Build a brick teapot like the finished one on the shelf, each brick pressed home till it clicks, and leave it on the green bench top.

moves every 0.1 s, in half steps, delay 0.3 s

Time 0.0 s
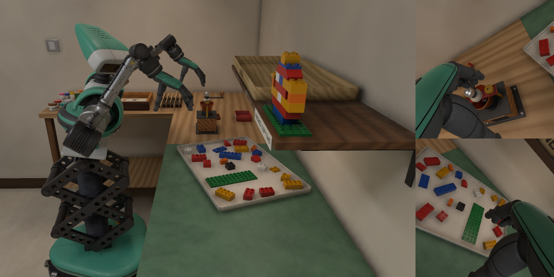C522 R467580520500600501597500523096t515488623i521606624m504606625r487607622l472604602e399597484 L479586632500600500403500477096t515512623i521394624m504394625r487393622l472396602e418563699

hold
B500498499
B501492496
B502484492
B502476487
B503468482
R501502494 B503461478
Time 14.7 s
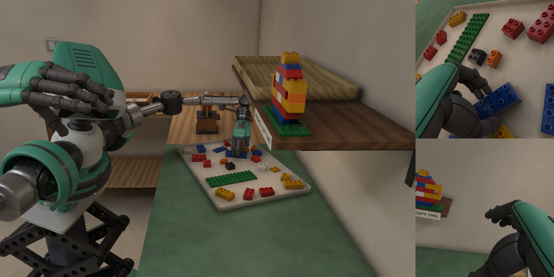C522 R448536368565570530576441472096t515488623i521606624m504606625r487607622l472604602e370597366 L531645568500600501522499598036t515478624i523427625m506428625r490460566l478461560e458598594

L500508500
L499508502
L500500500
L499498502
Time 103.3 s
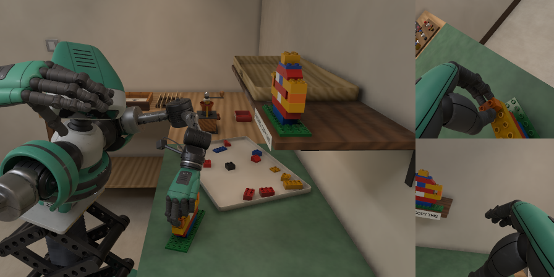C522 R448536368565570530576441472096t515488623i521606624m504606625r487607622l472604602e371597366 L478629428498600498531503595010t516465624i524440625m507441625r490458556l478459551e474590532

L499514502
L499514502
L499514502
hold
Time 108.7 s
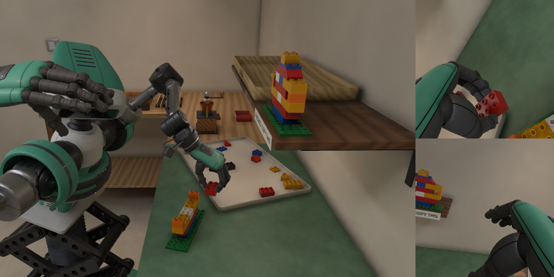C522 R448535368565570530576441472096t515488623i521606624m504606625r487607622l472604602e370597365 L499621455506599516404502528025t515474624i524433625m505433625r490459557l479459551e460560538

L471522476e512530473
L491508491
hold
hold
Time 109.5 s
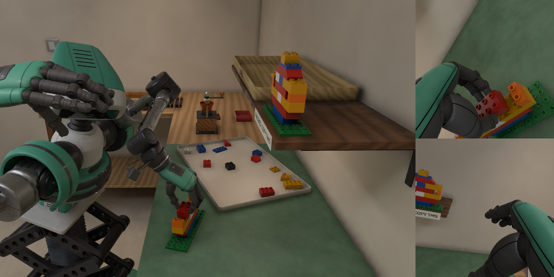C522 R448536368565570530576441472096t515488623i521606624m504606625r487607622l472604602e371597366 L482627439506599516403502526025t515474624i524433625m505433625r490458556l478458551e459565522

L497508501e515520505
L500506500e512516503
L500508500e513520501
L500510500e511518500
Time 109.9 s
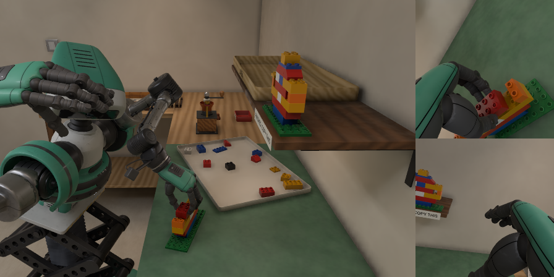C522 R448536368565570530576441472096t515488623i521606624m504606625r487607622l472604602e371597365 L481629439506599515404501529025t515474624i524433625m505433625r490458556l478458551e461567524

L498518499e513524500
L497524501e513524500
L499528502e512522499
L500526500e509518500
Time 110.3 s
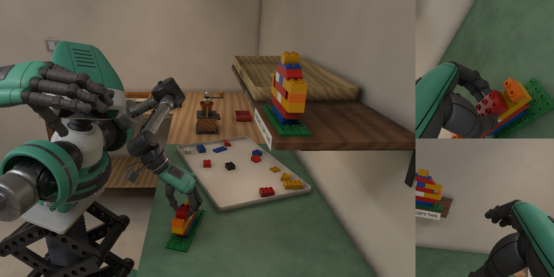C522 R448536368565570530576441472096t515488623i521606624m504606625r487607622l472604602e371597365 L482630439506599515404502529025t515474624i524433625m505434625r490458556l478458551e464571524

hold
L497522501502502501500
L497522501
hold
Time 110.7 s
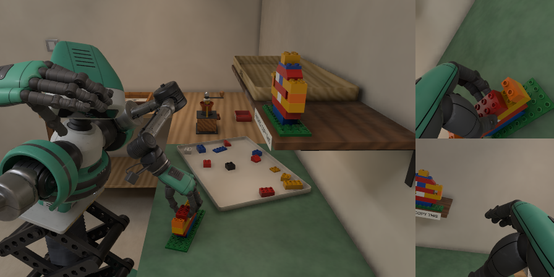C522 R447536368565570530576441472096t515488623i521606624m504606625r487607622l472604602e371597365 L482631439507599514404502529025t514474624i524434625m505434625r490458556l478458551e466574524

L497516501t502481495i499509498m500509497
L499508502t500500501i500501500m500501500
L499502502t500501500i500499500m500499500
L497500501t500501500i500499500m500499500
L497482501t500501499i500498500m500498500
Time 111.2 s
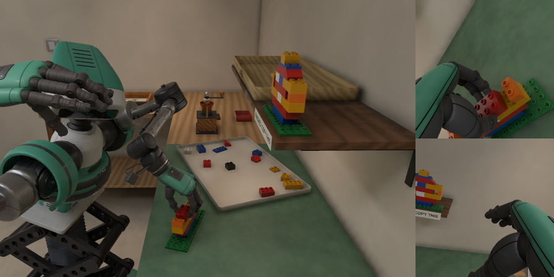C522 R448536368565570530576441472096t515488623i521606624m504606625r487607622l472604602e371597365 L482631439507599514404503529025t514474624i524433625m505434625r490458556l478458551e466574524

L497456501t500502499i500497500m500498500
L521444516500508500500t500505500i500495500m500495500r500500503l500501503
L556458541500526500500t501503500i500496500m501496500r500501504e516492571
L591478566499542502500i500499500r501503505l501502506e529508610
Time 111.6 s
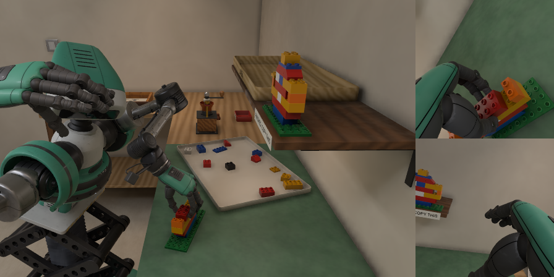C522 R448536368565570530576441472096t515488623i521606624m504606625r487607622l472604602e371597365 L482631439506599515404502529030t514477625i524432625m505432625r490458556l478458551e466574524

L609490580499550502500t501499500r500501506l501501503
L613504584502552501500t500499500
L610528583502550501500r500499503l500500502
L605542578502550501500i500499500r500500502
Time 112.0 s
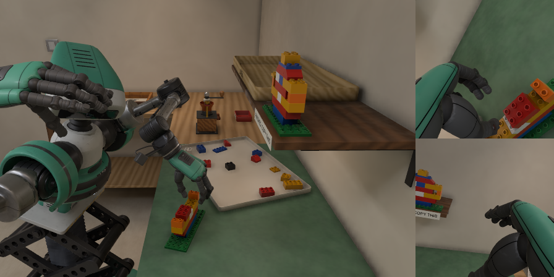C522 R448536367565570530576441472096t515488623i521606624m504606625r487607622l472604602e370597365 L491622446509599514410502544038t515481624i524427625m506427625r490459560l478460554e468573536

L605548578500550500500r500500502e506560578
L607542579501550498500l500500502e502558563
L605536578501548498500e503556541
L603528578501548498500e503548523
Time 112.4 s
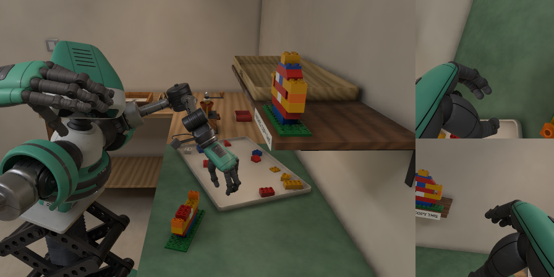C522 R448536368565570530576441472096t515488623i521606624m504606625r487607622l472604602e370597365 L513626463512599511431500573037t515480624i524428625m506427625r490460565l478461557e472583558

L601522577501550498500
L592520568501546498500l501500500
L573522553500536500500
L548516535501524498500
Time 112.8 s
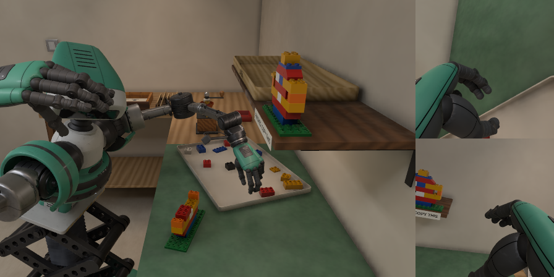C522 R448536368565570530576441472096t515488623i521606624m504606625r487607622l472604602e371597366 L534634479515599507459500591038t515480624i524427625m506427625r490460566l478461559e473594567

L523506517
L505500504
hold
L497500501500500500500
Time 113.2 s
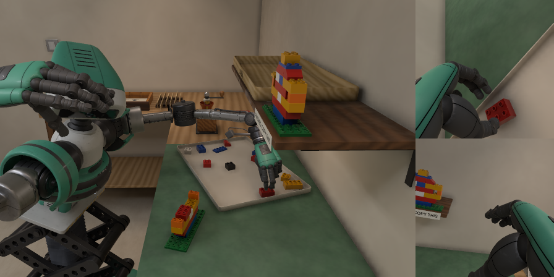C522 R448536368565570530576441472096t515488623i521606624m504606625r487607622l472604602e370597365 L550638490516599502484501599038t515480624i524427625m506427625r490460566l479461559e475601563

L499502502t500498500i500502500m500502500
L503516503t500494500i500503500r500500499
L505532504t500499500i500502500r500501500
L505538504502502501500t500494499i500503499m500503499r500500499
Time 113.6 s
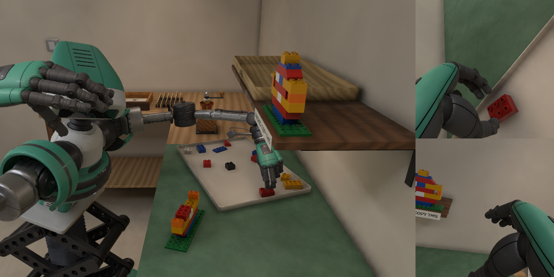C522 R448536368565570530576441472096t515488623i521606624m504606625r487607622l472604602e370597365 L550638491517598502485500599038t515480624i524427625m506427625r490460566l479461559e475601562

L501532503t500501500i500500501m500500501r500500501
L500518500i500499500
Lt500503501m500499501
hold
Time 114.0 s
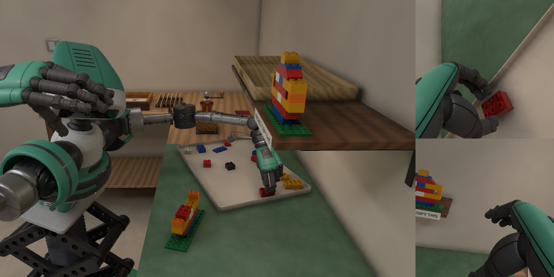C522 R448536368565570530576441472096t515488623i521606624m504606625r487607622l472604602e370597365 L551643492517599502486500599031t515476624i524430625m506430625r490460566l479461559e475604562

Lr500500499
hold
Lt500494500i500504501m500506500
hold
Lt500494500i500505500m500506500
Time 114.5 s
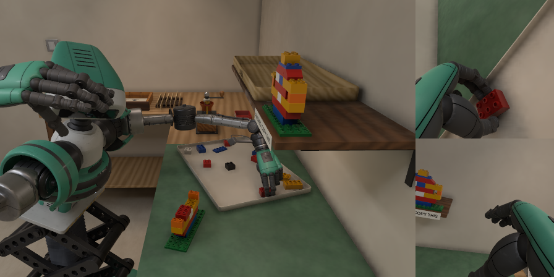C522 R448536368565570530576441472096t515488623i521606624m504606625r487607622l472604602e370597365 L551645492517599503486500599034t515478625i524429625m506429626r490460566l479461559e475605562

Lt500497499i500502499m500502499
Lt501484496i499508498m500508497r500500499l500500499
Lt503471490i498513496m499514494r500500497l500500497
Lt504463485i498518494m499518492
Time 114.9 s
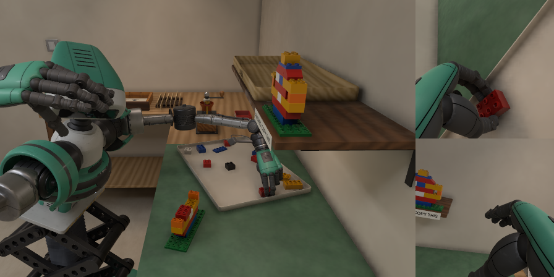C522 R448536368565570530576441472096t515488623i521606624m504606625r487607622l472604602e370597365 L551645492517599503486500599028t515476625i524432626m506433627r490460566l479461559e475605562

Lm499518492r500500497l501500497
L500486500i498518494r500500497l501499498
L500462500l501499498
L483444490500490500500r500500497l500500498e493468515
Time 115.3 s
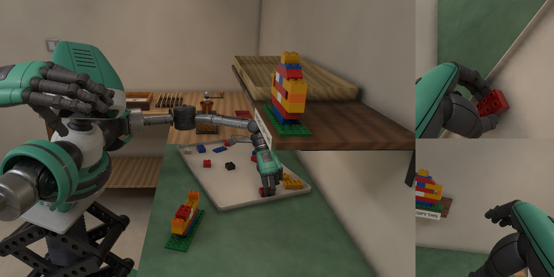C522 R448536368565570530576441472096t515488623i521606624m504606625r487607622l472604602e370597365 L551645492517599503486499599025t515473624i524433625m506433626r490460563l479461557e475605562

L450446471500474500500e488460536
L419462452500460500500r500499497l500500498e484458545
L398478440498450499500e483456536
L392480438498448499500
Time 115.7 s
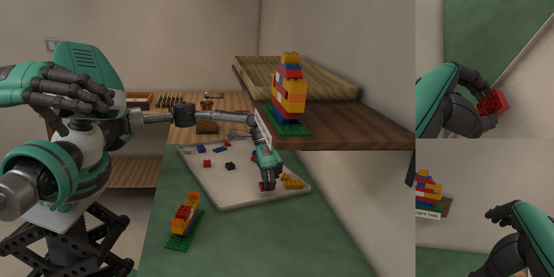C522 R448536368565570530576441472096t515488623i521606624m504606625r487607622l472604602e370597365 L550639491517599503484500599025t515473624i524433625m506433626r490460560l479460554e475602563

L395470437499448502500r500499498l500499499
L397460438499448502500
Re499500502 L397454438499448502500e495436454
L395452437499446502500r499499499l500499499
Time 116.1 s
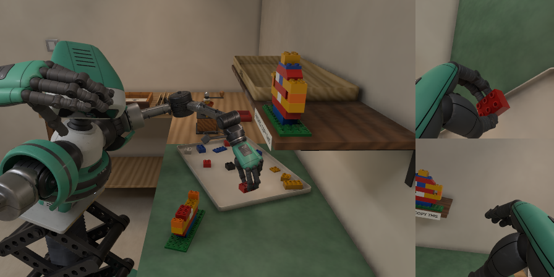C522 R448536368565570530576441472096t515488623i521606624m504606625r487607622l472604602e370597365 L529633479516598509450500587025t515473624i524433625m506433626r490459558l479460552e471593570

L395452437500446500500
L395464437500446500500
L396484439498448499500e481448401
L408502445497454501500
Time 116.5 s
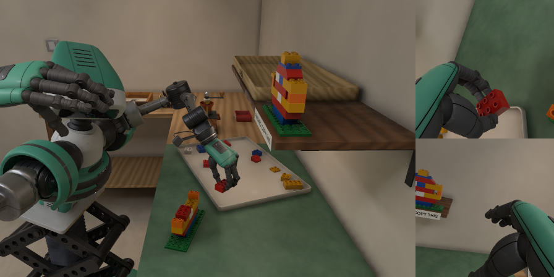C522 R448536368565570530576441472096t515488623i521606624m504606625r487607622l472604602e370597366 L508624466511599513422500563025t515473624i524433625m506433626r490458556l478458551e470581561

L427512458499462502500
L453510472499476502500
L479504488500488500500
L496500498
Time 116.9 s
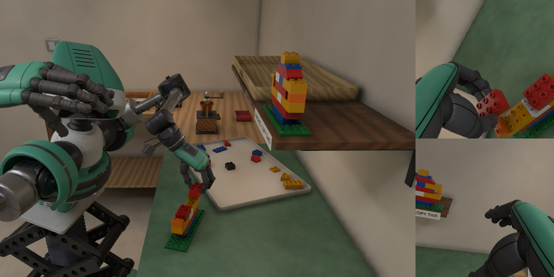C522 R448536368565570530576441472096t515488623i521606624m504606625r487607622l472604602e370597366 L489621454506599515406501534025t515473624i524433625m506433626r490458556l478458551e468571543

hold
hold
L499512502500504500500
L499524502500506500500
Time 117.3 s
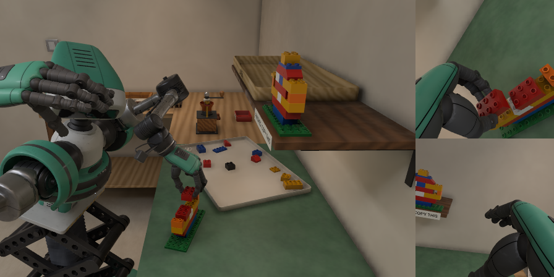C522 R448536368565570530576441472096t515488623i521606624m504606625r487607622l472604602e370597366 L485622452505599515403501526025t515473624i524433625m506433626r490458556l478458551e466570536

L499530502499506502500
L499528497
L499520497
L498514499
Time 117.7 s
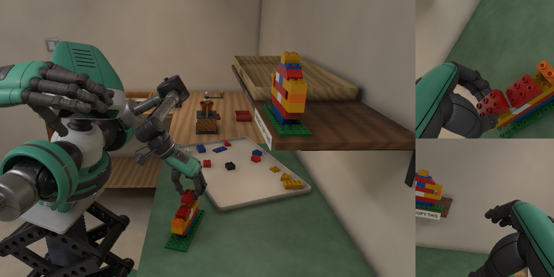C522 R448536368565570530576441472096t515488623i521606624m504606625r487607622l472604602e370597366 L484625452505599515404501528025t515473624i524433625m506433626r490458556l478458551e467571536

L499508502
L500508500
L500512500
L500520500
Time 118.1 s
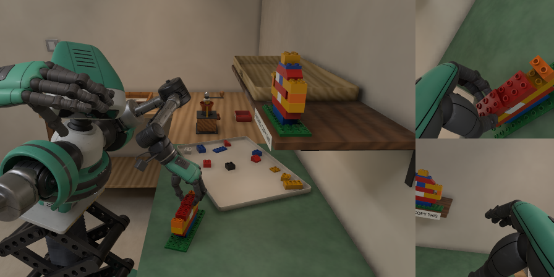C522 R448536368565570530576441472096t515488623i521606624m504606625r487607622l472604602e370597366 L484630452505599515404500529025t515473624i524433625m506433626r490458556l478458551e468573536

L499524502
L499530502502500501500
L499526502
hold
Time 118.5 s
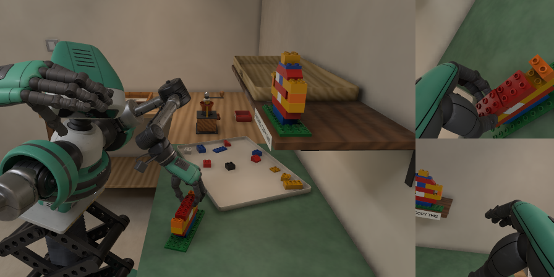C522 R447535368565570530576441472096t515488623i521606624m504606625r487607622l472604602e370597366 L484631451506599514404501529025t515473624i524433625m506433625r490458556l478458551e468573536

L499524502
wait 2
L499512502t502481495i499509498m500509497e497496497
L499504502t500499500i500500501m500501500
L499502502t500501500i500499500m500499500
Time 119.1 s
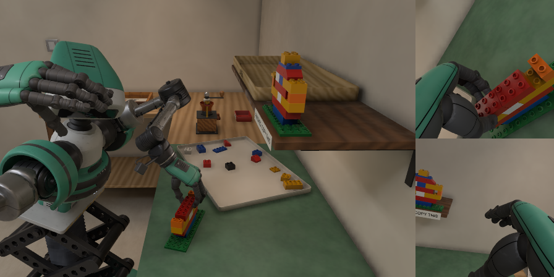C522 R447536368565570530576441472096t515488623i521606624m504606625r487607622l472604602e370597366 L485631451506599514404502529025t515474624i524434625m506434625r490458556l478458551e469574536

L499496502t500501500i500499500m500499500
L499472502t500501500i500498500m500498500
L501448507500502500500t500502500i500498500m500498500
L511448544498512499500t500507500i500494500m500494500r500500503l500501503
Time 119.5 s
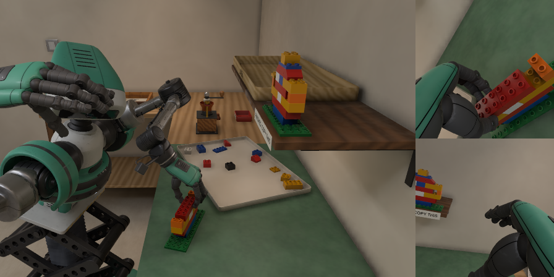C522 R448536368565570530576441472096t515488623i521606624m504606625r487607622l472604602e370597366 L485631451505599515404500529029t515476625i524432626m506432625r490458556l478458551e468573536

L522468587497524501500t500505500i500496500m500495500r500501503e504500616
L531486620497534503500t500503500m500497500r500502507l501502506e501518658
L532498633496538505500t500499500l500501503e487536674
L526508637497540503500l500500503e470554677
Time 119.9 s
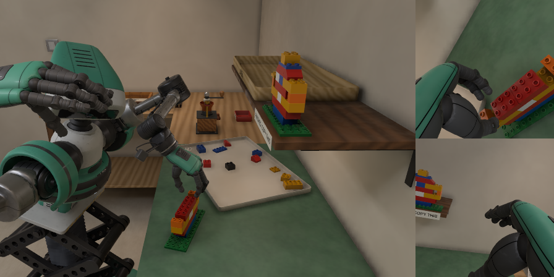C522 R448536367565570530576441472096t515488623i521606624m504606625r487607622l472604602e370597366 L486623457506599514406501534038t515480625i524427626m506428625r490458557l478459552e468571540

L519516636497540503500r500500502l500500502e451566667
L515520636498540505500r500500502e431574656
L514518638498542505500r500500502e413574638
L509520640498542505500r500500502l501500501
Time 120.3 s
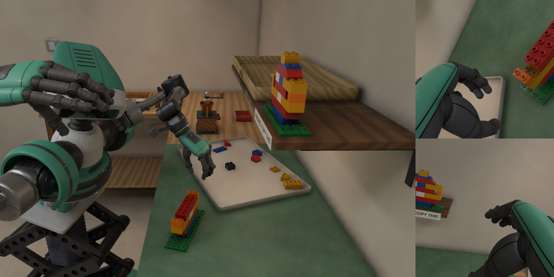C522 R448536368565570530576441472096t515488623i521606624m504606625r487607622l472604602e370597366 L491623483508599510418501558039t515481625i524426626m506426625r490460563l478460557e465577574

L504520640498542504500
L498520640498544504500
L493518637498546505500l500501501
L486518637499546506500
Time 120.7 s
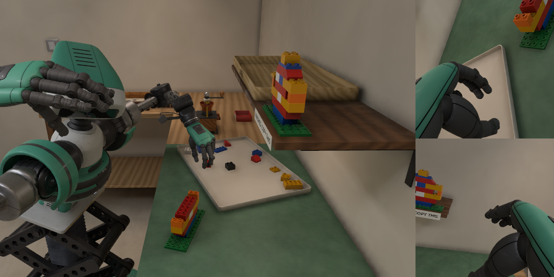C522 R448536368565570530576441472096t515488623i521606624m504606625r487607622l472604602e370597366 L493628511507600505438501579039t515480625i524426626m506426625r490460566l478460559e448592603

L482518637499546506500
L474518635501546507500e430530519
L467518635501546507500e441528513
L463518630501546507500e452524509
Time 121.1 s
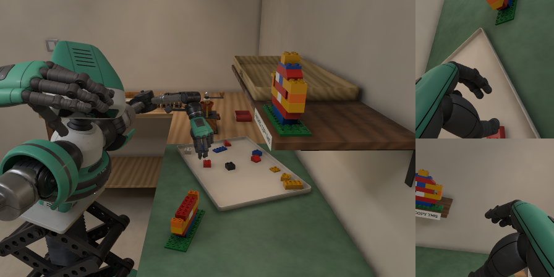C522 R448536368565570530576441472096t515488623i521606624m504606625r487607622l472604602e370597366 L490632538506600501466501594039t515480625i524426626m506426625r490460566l478461560e426604616

L461516621501542507500e462516507
L462516597502536505500e474510504
L470514572502528505500e483506503
L482508540503516503500e495502502
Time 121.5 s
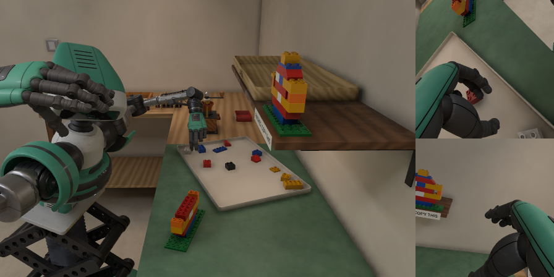C522 R448536368565570530576441472096t515488623i521606624m504606625r487607622l472604602e371597366 L484635561503600499493501600039t515480625i524426626m506426625r490460566l478461560e412609619

L495502515e503500499
Le504500500
hold
L500500500502500501500
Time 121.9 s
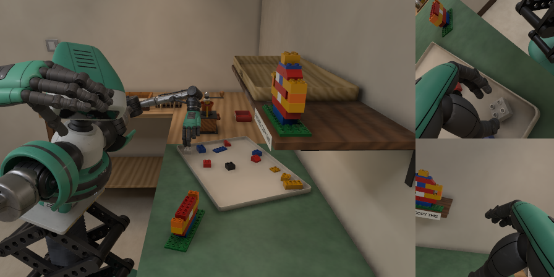C522 R448536368565570530576441472096t515488623i521606624m504606625r487607622l472604602e371597366 L477638576501600499513501599039t515480625i524426626m506426625r490460566l478461560e407611619

L500512500t500494500i499506500m500505500
L501534498502502501500
L501546498t500494500i500506500m500505500
L500540500t500495500i500506500m500505500
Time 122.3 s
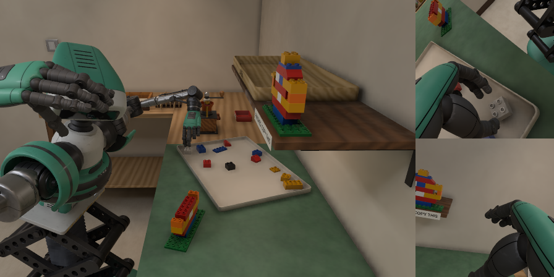C522 R448536368565570530576441472096t515488623i521606624m504606625r487607622l472604602e371597366 L477638576500600500513500599039t515480625i524426626m506426625r490460566l478461560e407611619

L497524501t500495500i500506500m500505500
L497512501t501494499i499504499m500502500
Lt502481494i499509497m500507497r500500498l501500498
Lt504469489i498514495m500512495r500500497
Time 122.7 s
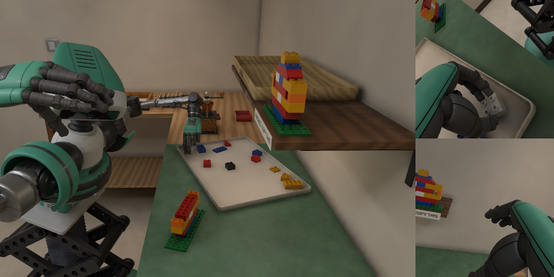C522 R448536368565570530576441472096t515488623i521606624m504606625r487607622l472604602e371597366 L478645576500600500513500599028t515475625i524432626m506432625r490460566l478461560e406611619

L502488501t504466487i498517495m500514494l501499497
L500462500i498517494r500500497
L505444478500492500500r500500497l501500498
L514446440500480500500r500500497l500500498
